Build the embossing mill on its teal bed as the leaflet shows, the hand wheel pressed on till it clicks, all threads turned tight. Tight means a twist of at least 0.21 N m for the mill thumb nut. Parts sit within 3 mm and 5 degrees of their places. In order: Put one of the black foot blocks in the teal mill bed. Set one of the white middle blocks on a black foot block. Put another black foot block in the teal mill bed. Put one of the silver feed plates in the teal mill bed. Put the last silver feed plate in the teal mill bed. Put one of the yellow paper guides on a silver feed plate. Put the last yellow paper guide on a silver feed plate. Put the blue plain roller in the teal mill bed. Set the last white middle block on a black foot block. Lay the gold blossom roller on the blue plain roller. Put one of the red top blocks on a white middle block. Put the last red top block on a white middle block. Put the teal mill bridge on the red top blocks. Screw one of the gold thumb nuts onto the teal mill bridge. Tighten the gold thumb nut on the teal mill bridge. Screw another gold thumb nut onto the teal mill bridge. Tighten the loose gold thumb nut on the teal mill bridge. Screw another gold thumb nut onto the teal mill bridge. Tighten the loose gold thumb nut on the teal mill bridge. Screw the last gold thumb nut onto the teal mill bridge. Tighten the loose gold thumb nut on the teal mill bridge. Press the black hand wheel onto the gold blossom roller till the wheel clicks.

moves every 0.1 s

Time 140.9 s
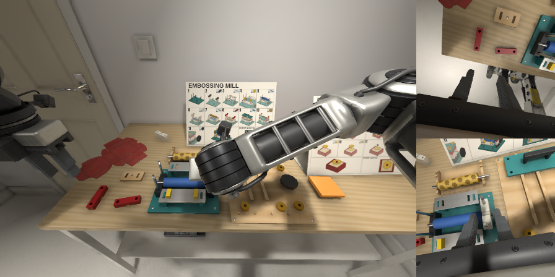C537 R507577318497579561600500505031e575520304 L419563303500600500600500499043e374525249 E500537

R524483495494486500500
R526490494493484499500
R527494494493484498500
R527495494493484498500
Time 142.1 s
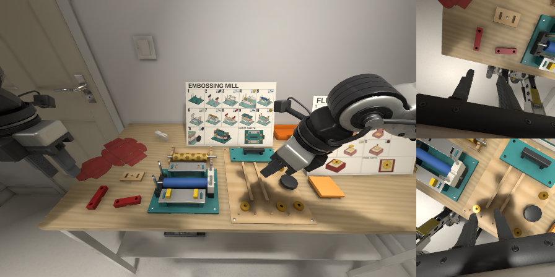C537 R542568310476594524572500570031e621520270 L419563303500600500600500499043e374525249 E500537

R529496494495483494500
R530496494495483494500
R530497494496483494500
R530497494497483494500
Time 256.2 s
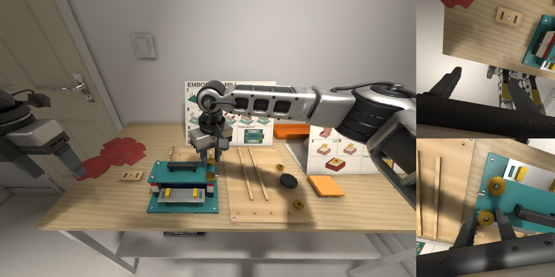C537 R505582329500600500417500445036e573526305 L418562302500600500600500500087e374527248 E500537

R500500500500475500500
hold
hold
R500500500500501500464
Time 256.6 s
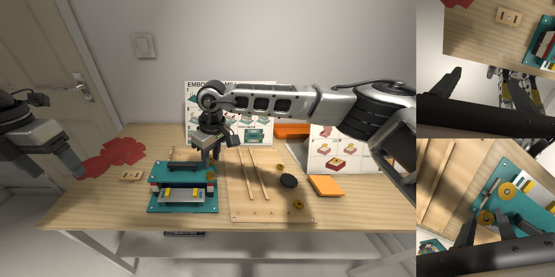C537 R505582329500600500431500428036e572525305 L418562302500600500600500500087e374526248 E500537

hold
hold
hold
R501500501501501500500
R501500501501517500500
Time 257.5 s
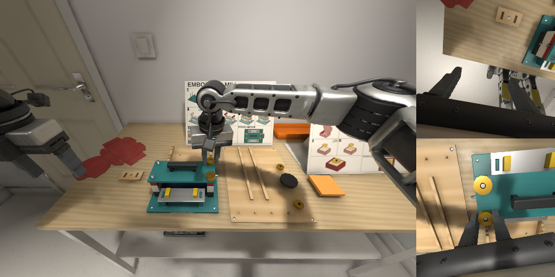C537 R504582329500600500400500495025e572524305 L418562302500600500600500500087e374526248 E500537

R501500501500554500500
R501500501500554500500
R501501501500554500500
R502501501500554500500e501493499
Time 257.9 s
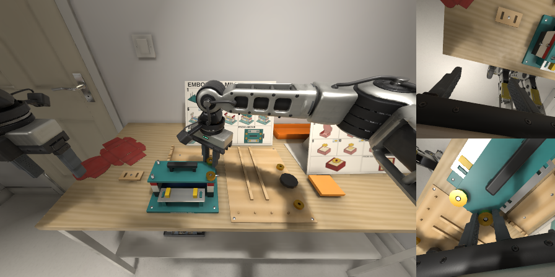C537 R504582329500600500426500567025e572524305 L418562302500600500600500500087e374527249 E500537

R502501501500554500500
R502501501500554500500
R502501501500554500500
R502501501500553500500
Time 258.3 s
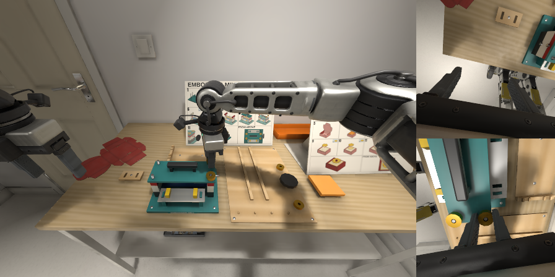C537 R504582329500600500496500600025e572521305 L418562302500600500600500500087e374527248 E500537

R502501501500553500500
R502501500499554500500
R502501500499554500500
R502501500499554500500
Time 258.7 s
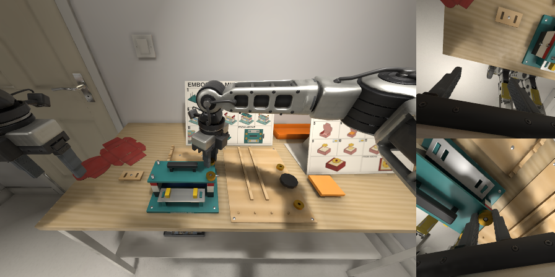C537 R504582329499600500567500574025e572520305 L418562302500600500600500500087e374527248 E500537

R502501500499554500500
R502501500499554500500e499493499
R502501500499554500500
R501501500499554500500
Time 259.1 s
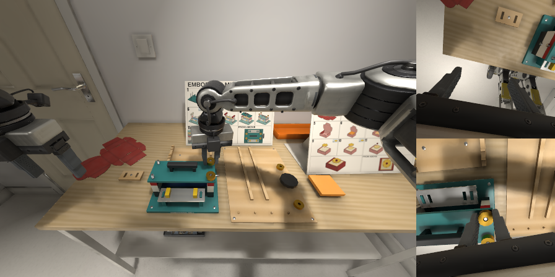C537 R504582329500600500600500504025e572518304 L418562302500600500600500500087e374526248 E500537

R501501500499554500500
R501501500499553500500
R501501500500553500500
R501501500500554500500
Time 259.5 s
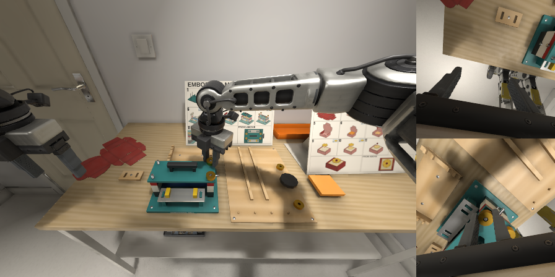C537 R504582329500600500574500432025e571516304 L418562302500600500600500500087e374526248 E500537

R501501500499554500500
R501501500499553500500
R501501500500552500500e498490498
R501501500500536500500
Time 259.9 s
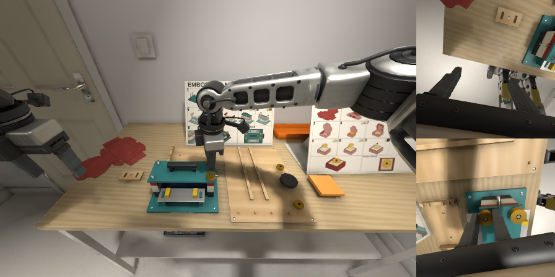C537 R504582329500600500507500400025e570513303 L418562302500600500600500500087e374527248 E500537

R501501500500515500500
hold
hold
R500501500500500500511
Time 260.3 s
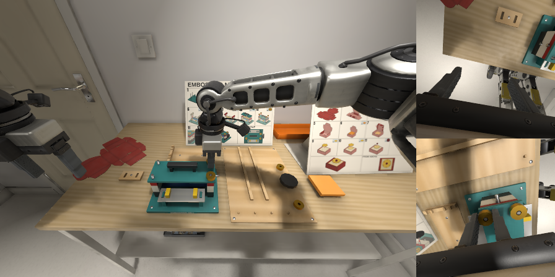C537 R504582329500600500500500400025e570512303 L418562302500600500600500500087e374527248 E500537

hold
R500500500500499500500
hold
R500500500500491500500
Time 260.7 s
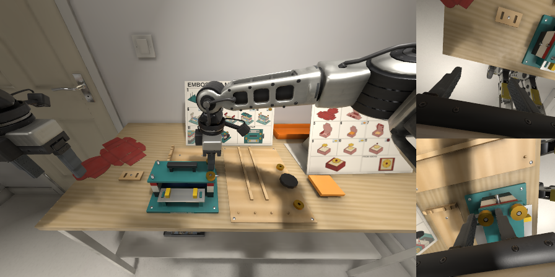C537 R505582329500600500502500400036e570512303 L418562302500600500600500500087e374527248 E500537

R500500500500472500500
R500500500500455500500
R500500500500448500500
R500500500500447500500
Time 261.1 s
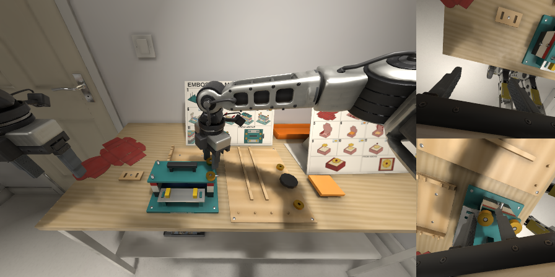C537 R504582329500600500563500422036e571515304 L418562302500600500600500500087e374527248 E500537

R500500500500447500500
R500500501500447500500
R500500500500448500500
R500500500501448500500
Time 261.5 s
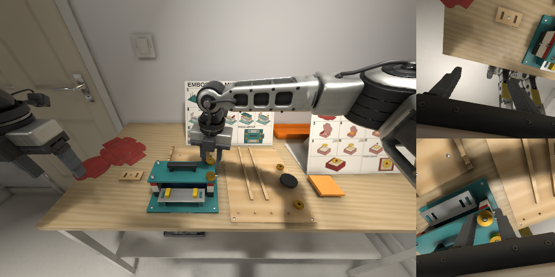C537 R505582329500600500599500489036e571518304 L418562302500600500600500500087e374527248 E500537

R500500500501447500500
R500501500500447500500
R500500500500447500500
R500500500500447500500e500501500
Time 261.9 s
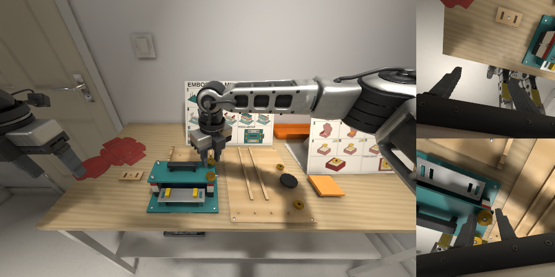C537 R505582329500600500578500563036e572520305 L418562302500600500600500500087e374527248 E500537

R500500500500447500500
R500500500500447500500
R500500500500447500500
R500500500500448500500
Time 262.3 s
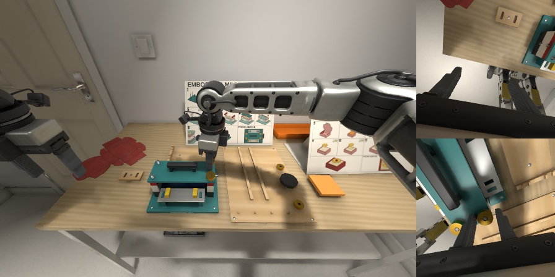C537 R504582329500600500511500599036e572521305 L418562302500600500600500500087e374526248 E500537

R500500500500448500500
R500500500500447500500
R500500500500447500500
R500500500500447500500
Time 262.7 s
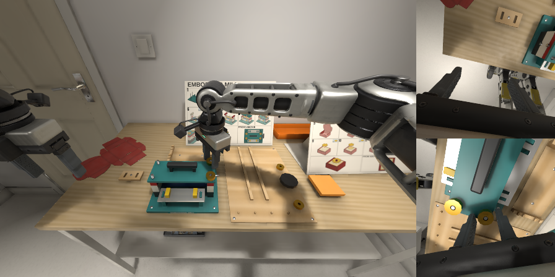C537 R505582329500600500438500578036e572523305 L418562302500600500600500500087e374526248 E500537

R500500500500447500500
R500500500500447500500e500500500
R500500500500447500500
R500500500500447500500
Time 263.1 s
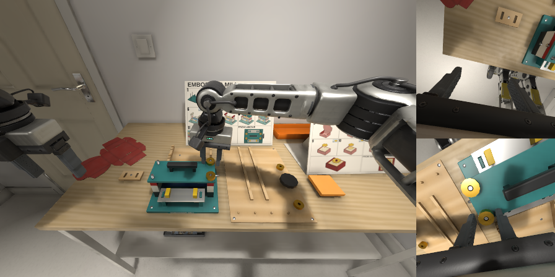C537 R505582329500600500401500511036e572524305 L418562302500600500600500500087e374527248 E500537

R500500500500448500500
R500500500500448500500
R500500500500447500500
R500500500500455500500
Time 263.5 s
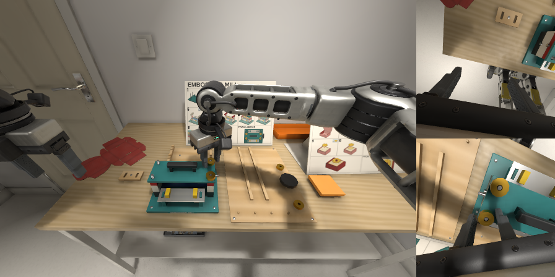C537 R505582329500600500421500438036e572525305 L418562302500600500600500500087e374526248 E500537

R500500500500475500500
hold
hold
R500500500500501500464
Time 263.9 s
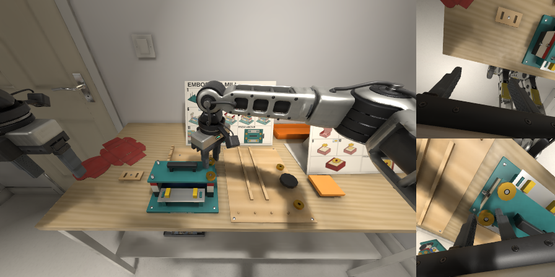C537 R505582329500600500430500428034e572526305 L418562302500600500600500500087e374526248 E500537

hold
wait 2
R501500501501501500500
R501500501501517500500
R501500501500538500500
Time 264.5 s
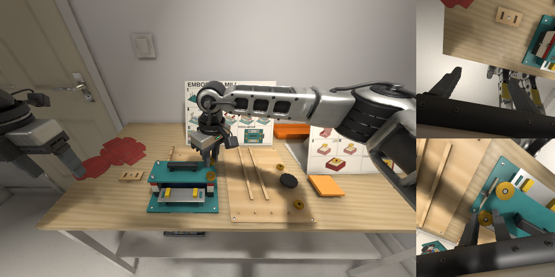C537 R504582329500600500424500436025e573526305 L418562302500600500600500500087e374526248 E500537

R501500501500549500500e499495500
R501500501500552500500
R501500501500553500500
R501500501500553500500
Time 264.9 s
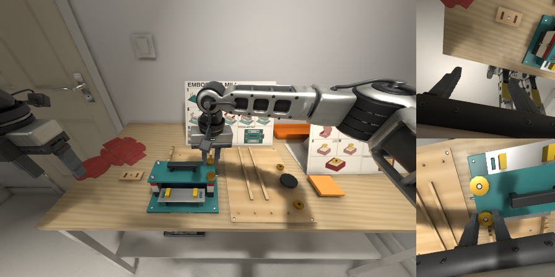C537 R504583329500600500400500504025e572524305 L418562302500600500600500500087e374527248 E500537

R501500501500552500500
R501500501500552500500
R502500501500553500500
R502500501500553500500e501494499
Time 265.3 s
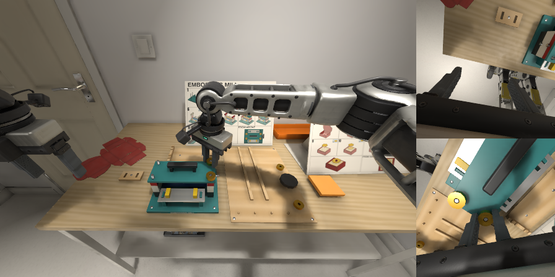C537 R504583329500600500431500572025e572524305 L418562302500600500600500500087e374527248 E500537

R502500501500552500500
R502500501500552500500
R502500501500553500500
R502500501500553500500
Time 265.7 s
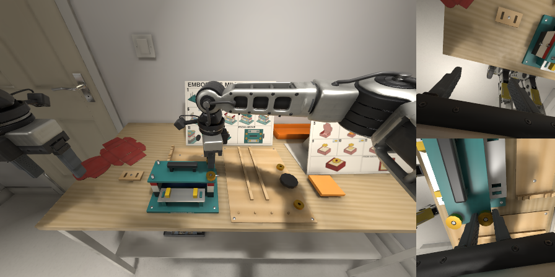C537 R504582329500600500500500600025e572522305 L418562302500600500600500500087e374527248 E500537

R502500500500553500500
R502500500500553500500
R502500500500552500500e500493499
R502500500500552500500
